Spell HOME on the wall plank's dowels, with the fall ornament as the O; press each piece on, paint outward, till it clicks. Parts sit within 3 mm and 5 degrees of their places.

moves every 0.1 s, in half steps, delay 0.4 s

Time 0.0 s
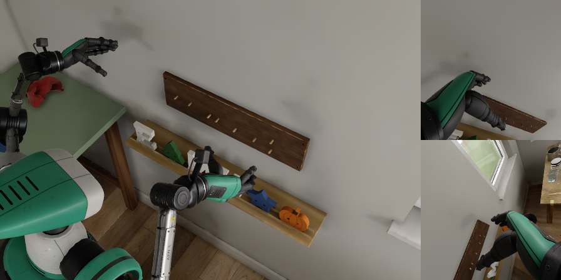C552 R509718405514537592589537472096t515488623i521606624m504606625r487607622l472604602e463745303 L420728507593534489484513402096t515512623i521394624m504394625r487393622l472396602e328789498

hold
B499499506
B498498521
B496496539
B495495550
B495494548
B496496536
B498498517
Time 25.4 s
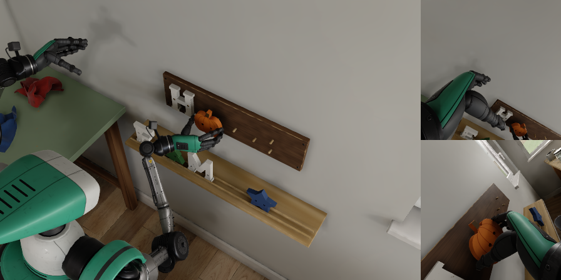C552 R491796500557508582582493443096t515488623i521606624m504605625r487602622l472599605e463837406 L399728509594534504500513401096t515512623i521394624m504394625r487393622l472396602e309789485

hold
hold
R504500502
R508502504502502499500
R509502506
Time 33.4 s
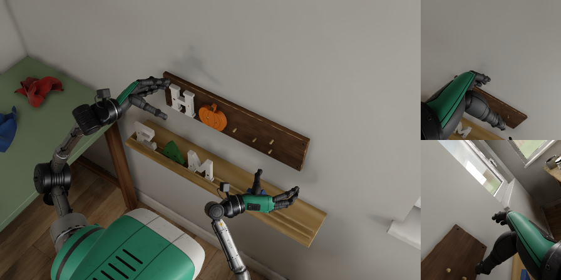C552 R547796442558507581582493443096t515482620i521611621m504611623r487611619l472609599e528843355 L464728465594534504499513401096t515512623i521394624m504394625r487393622l472396602e375789441

Lt500511495i500486493m500491496r500495498l500498499
Lt500518489i500481488m500485491r500489494l499493495
Lt499519487i500481487m500485489r500481487l498485488
Lt500513489i500487488m500486488l498484485
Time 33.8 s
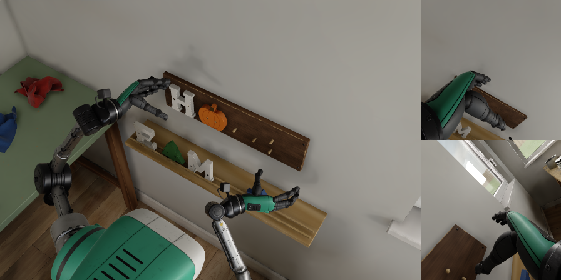C552 R548796442558507581582493443096t515482620i521611621m504611623r487611619l472609599e529843355 L465728465594534504499513401096t515512623i521394624m504394625r487393622l472396602e375789441

Lt503507493r500492493l499489489
Lt502503496m500494495r500494494
Lt498501499l499497496
R500496497 L500502500t498498502i500504503m500503503r500503503l501504504
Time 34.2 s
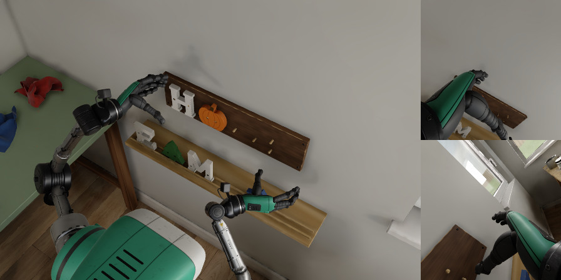C552 R548796442558507581582493443096t515482620i521611621m504611623r487611619l472609599e529843355 L465728465594534504499513401096t515527615i521380617m504382619r487385617l472392600e375789441

R508482487 L501522502500494497500t499492507i500510508m500509508r500511509l501508507
R517464476 L505546504500488497500t500488509i500513510m500512510r500512509l501505505
R525442463 L507570507499482496500t500488508i500512509m500512509r500512508l500505504
R531426451 L509588509500478493500t500492505i500505504m500506504r500504503
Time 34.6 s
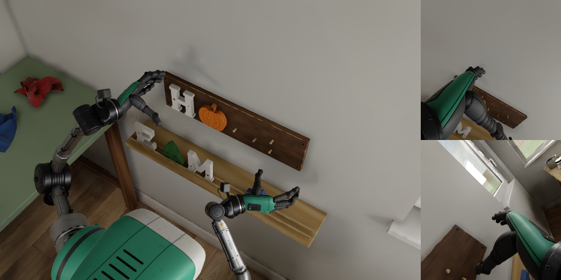C552 R548796442558507581582493443096t515482620i521611621m504611623r487611619l472609599e529843355 L465728465594534504499513401096t516536606i521370607m504370608r487370605l471380589e375789441

R535420446e532478504 L510600507500476493500t500495503i500506504m500506504r500504503
R538416443e535472507 L513600508501476494500t500496502i500504502m500504502
R538416443e531470510 L518596519501476494500t500497502i500505502m500502501
R538418443e526468513 L522592531500476493500t500487503i500511503m500507501
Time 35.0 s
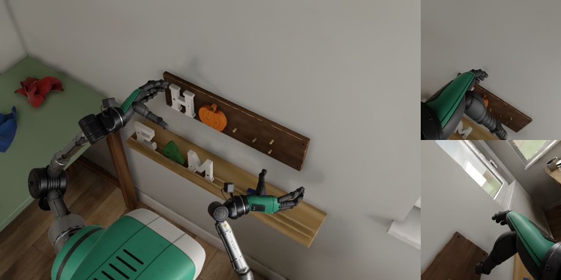C552 R551789437558507581582493443096t515482620i521611621m504611623r487611619l472609599e531842355 L466737466594532511508513401096t515525616i521383618m504382619r487383615l472388597e369792437

R538418446e528464515 L526594540500476493500t500502499i500499500m500501500
R538418446e527460517 L529598541500474493500t500503499m500499500
R536422447e524458517 L528604529500474493500
R531428451e523458515 L524610517500474493500
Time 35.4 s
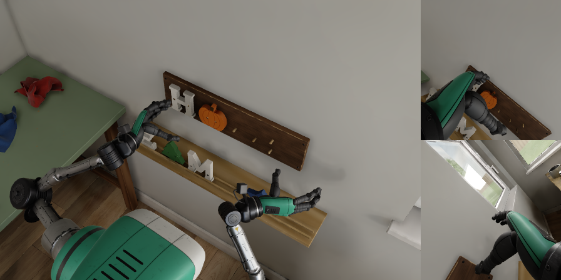C552 R558774427558507581582493443096t515482620i521611621m504611623r487611619l472609599e537837356 L468755469593527526523512404096t515519619i521389621m504388622r487387618l472390598e360795429

R525444463 L514612502501474494500
R516464474 L504612492501474494500e526564489
R506482488 L494606482501474492500e519558482
L489600478501474492500e517556478
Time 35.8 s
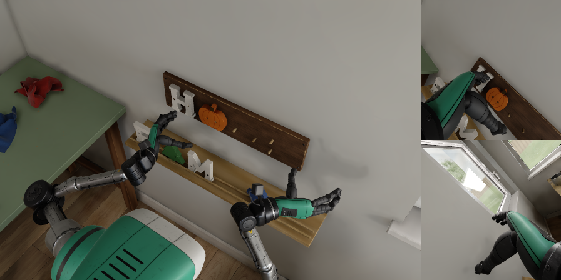C552 R567755414558508581582493443096t515482620i521611621m504611623r487611619l472609599e543829360 L474778478587522544543510410096t515518620i521389621m504389622r487387618l472390598e367807433

L495598489500474493500e530564476
L507598503500474493500e548586464
L514602510500474493500e556596448
L514602510500476493500e555588439
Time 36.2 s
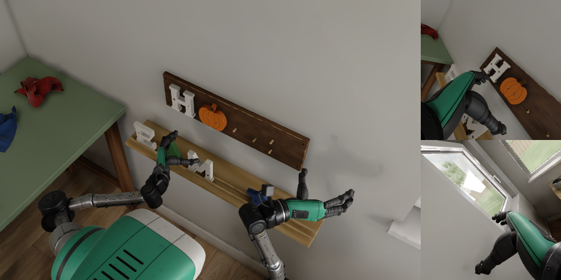C552 R571746408558507581582493443096t515482620i521611621m504611623r487611619l472609599e546823362 L475802477578518560559507420096t515518620i521388621m504388622r487387618l472390598e373821430

L513596508501478494500e550570442
L510588507501480494500
L509568506501486494500e536534464
L507546503500490497500e528528467
